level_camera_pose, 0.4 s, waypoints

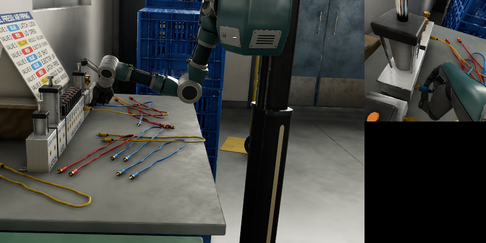R -351 451 1687, -39 92 -8, 6 11 99, 1, tips 17 34 106, 18 56 108, 7 45 63, -10 43 55, -22 42 51. Base. Camera 492, 1 28 96, 100 -5 0
R412613672461592492506511599001t500500500i500500500m500500500r500500500l500500500 B500500500

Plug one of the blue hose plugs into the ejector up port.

R411612671461592492506511599000t505528480i507474477r500501500l500501499
